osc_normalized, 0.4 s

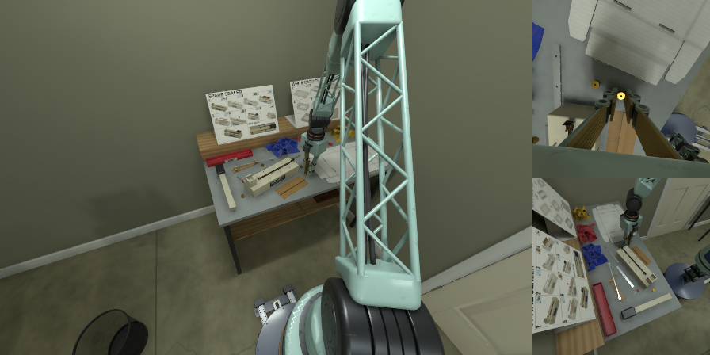R 716 -352 27, 0 0 -100, -96 -27 0, 18. Camera 55 180 792, 65 -26 -71, -37 -93 0

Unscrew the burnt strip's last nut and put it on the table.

[0.000, 0.000, 0.000, 0.000, 0.000, 0.000, 0.63]
